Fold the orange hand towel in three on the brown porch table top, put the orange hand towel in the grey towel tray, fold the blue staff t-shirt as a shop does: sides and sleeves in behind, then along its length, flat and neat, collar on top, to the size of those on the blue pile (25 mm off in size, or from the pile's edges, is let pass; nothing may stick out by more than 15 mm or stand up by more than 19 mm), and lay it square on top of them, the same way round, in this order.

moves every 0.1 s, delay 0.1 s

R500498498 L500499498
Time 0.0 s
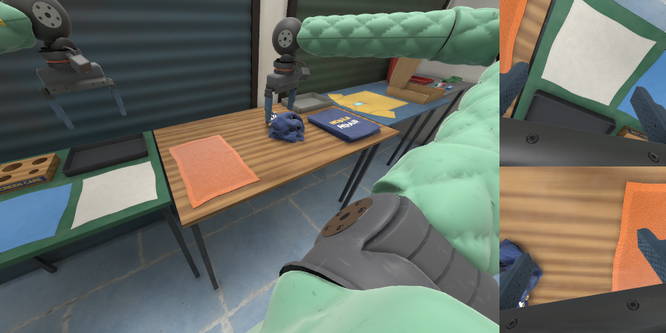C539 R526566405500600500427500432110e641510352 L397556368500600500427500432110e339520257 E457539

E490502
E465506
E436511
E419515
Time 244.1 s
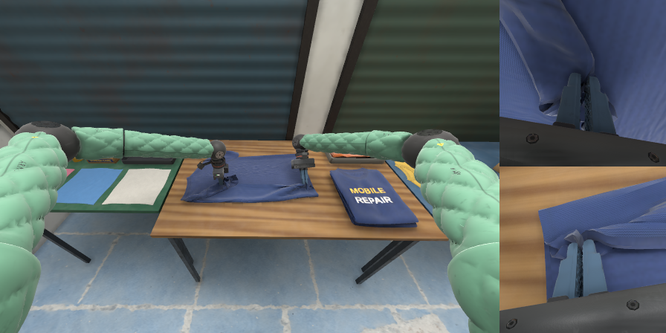C542 R571673410508571430401500488003e625576350 L462676414500600500497500600007e367568348 E500541

hold
L500498498501500500497
hold
L499499499500500500503
L500499499500500500495
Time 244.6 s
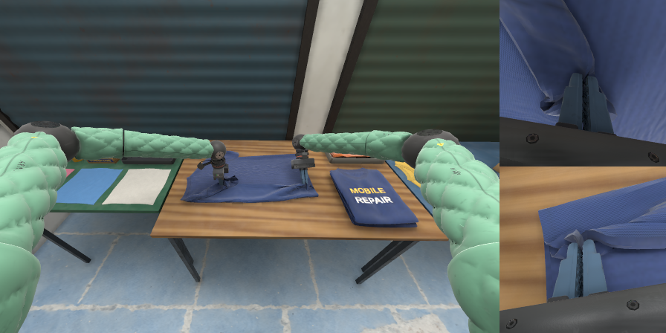C542 R571673410508571430401500488003e625576350 L462676414500600500497500600004e366568348 E500541

Le507502504
L500497499
L498492498
L496486497
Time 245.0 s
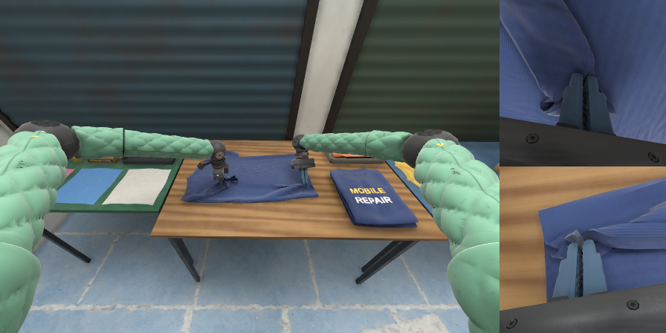C542 R571674410508571430401500488003e625576350 L462676414500600500497500600004e366567348 E500541

L495482497
L495482496
L495482497
L495482497e501494501
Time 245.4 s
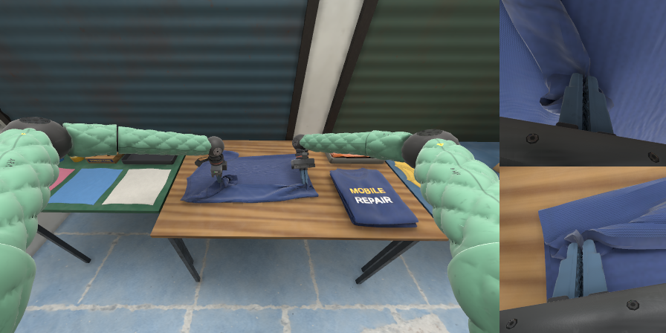C542 R571674410508571430401500488003e625576350 L460669413500600501497499600004e363563346 E500541

L497488498
hold
L500499499
hold
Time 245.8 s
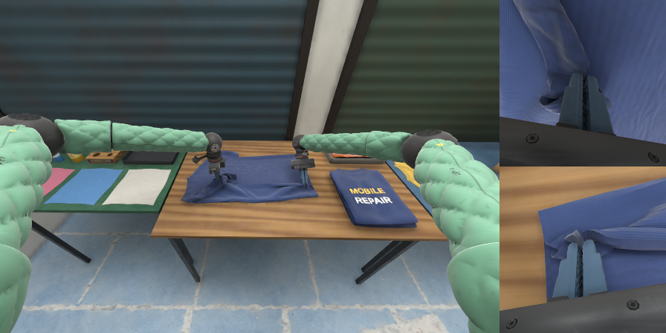C542 R571674410508571430401500488003e625576350 L459666412500600500497500600004e362562345 E500541

hold
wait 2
R500496497502500500500 L499492498500506502500
R500494495504500500500 L498485498501512504500
R501493494504500501500 L499482499501514505500
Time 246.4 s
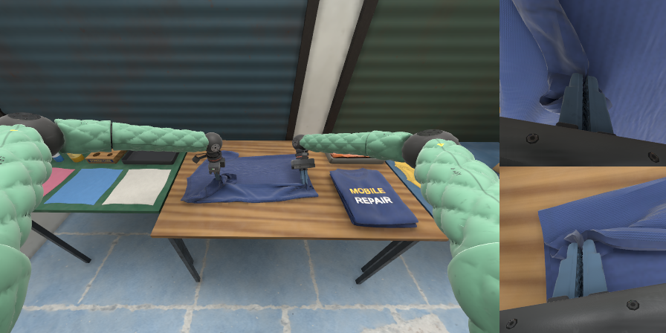C542 R571674409508572431401500488003e626575349 L459665412499600500501500600004e362561345 E500541

R501494494504500501500 L499482498501515505500
R501494495504500501500 L499483498501515504500
R500494495505500500500e501497499 L498483499501515504500e509490504
R500494495505501500500e501496500 L497483499501515505500
